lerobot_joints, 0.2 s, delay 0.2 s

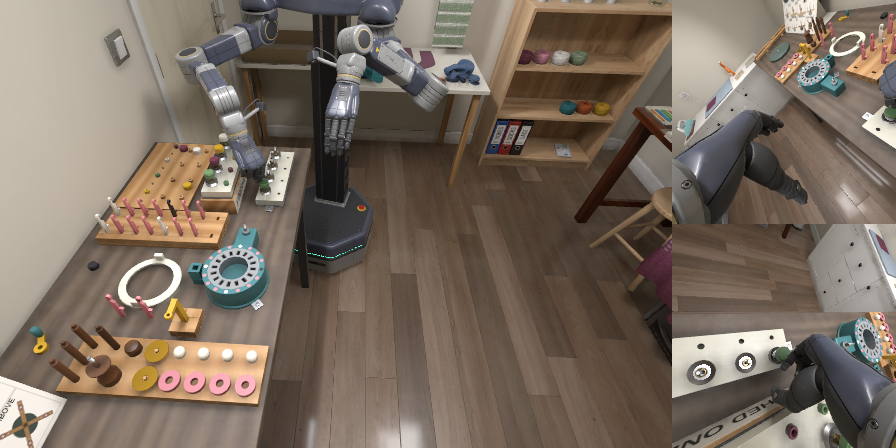R joints 19 82 -84 63 86 -72 -17, 580 -55 928, -14 -24 -96, 50 82 -28, 17, tips 15 24 124, 15 68 125, 7 45 64, -10 42 57, -22 41 52. L joints 41 82 -56 94 56 -97 38, 560 203 1097, 0 0 -100, -100 0 0, 96, tips 15 12 123, 21 -106 124, 4 -106 125, -13 -107 122, -28 -104 102. Torso joints 567. Base. Camera 1361 422 1629, -67 -18 -72, -27 96 1
{"right_j1.pos": 18.9, "right_j2.pos": 82.4, "right_j3.pos": -83.6, "right_j4.pos": 62.6, "right_j5.pos": 85.8, "right_j6.pos": -71.7, "right_j7.pos": -16.5, "right_grip.pos": 18, "right_thumb_x.pos": 15.3, "right_thumb_y.pos": 24.1, "right_thumb_z.pos": 123.6, "right_index_x.pos": 14.7, "right_index_y.pos": 67.5, "right_index_z.pos": 124.8, "right_middle_x.pos": 6.6, "right_middle_y.pos": 44.7, "right_middle_z.pos": 64.4, "right_ring_x.pos": -10.3, "right_ring_y.pos": 42.2, "right_ring_z.pos": 56.7, "right_little_x.pos": -22.4, "right_little_y.pos": 41.1, "right_little_z.pos": 51.8, "left_j1.pos": 40.9, "left_j2.pos": 81.9, "left_j3.pos": -55.8, "left_j4.pos": 93.8, "left_j5.pos": 55.8, "left_j6.pos": -96.9, "left_j7.pos": 38.3, "left_grip.pos": 100, "left_thumb_x.pos": 15.1, "left_thumb_y.pos": 12.0, "left_thumb_z.pos": 123.1, "left_index_x.pos": 21.1, "left_index_y.pos": -105.7, "left_index_z.pos": 124.2, "left_middle_x.pos": 4.0, "left_middle_y.pos": -106.2, "left_middle_z.pos": 125.3, "left_ring_x.pos": -12.5, "left_ring_y.pos": -106.9, "left_ring_z.pos": 121.5, "left_little_x.pos": -28.1, "left_little_y.pos": -104.4, "left_little_z.pos": 102.2, "t1.pos": 567.4, "forward.pos": 0.0, "left.pos": 0.0, "turn_left.pos": 0.0}

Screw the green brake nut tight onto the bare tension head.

{"right_j1.pos": 15.8, "right_j2.pos": 81.8, "right_j3.pos": -83.0, "right_j4.pos": 62.0, "right_j5.pos": 86.7, "right_j6.pos": -72.2, "right_j7.pos": -20.4, "right_grip.pos": 19, "right_thumb_x.pos": 15.6, "right_thumb_y.pos": 24.9, "right_thumb_z.pos": 123.4, "right_index_x.pos": 15.3, "right_index_y.pos": 71.5, "right_index_z.pos": 125.4, "right_middle_x.pos": 6.6, "right_middle_y.pos": 44.6, "right_middle_z.pos": 64.5, "right_ring_x.pos": -10.4, "right_ring_y.pos": 42.2, "right_ring_z.pos": 56.7, "right_little_x.pos": -22.1, "right_little_y.pos": 41.0, "right_little_z.pos": 52.0, "left_j1.pos": 40.7, "left_j2.pos": 82.0, "left_j3.pos": -55.8, "left_j4.pos": 93.5, "left_j5.pos": 55.8, "left_j6.pos": -96.8, "left_j7.pos": 38.2, "left_grip.pos": 100, "left_thumb_x.pos": 15.1, "left_thumb_y.pos": 12.0, "left_thumb_z.pos": 123.1, "left_index_x.pos": 21.1, "left_index_y.pos": -105.7, "left_index_z.pos": 124.2, "left_middle_x.pos": 4.0, "left_middle_y.pos": -106.2, "left_middle_z.pos": 125.3, "left_ring_x.pos": -12.5, "left_ring_y.pos": -106.9, "left_ring_z.pos": 121.5, "left_little_x.pos": -28.1, "left_little_y.pos": -104.4, "left_little_z.pos": 102.2, "t1.pos": 567.0, "forward.pos": -0.1, "left.pos": 0.2, "turn_left.pos": 0.0}
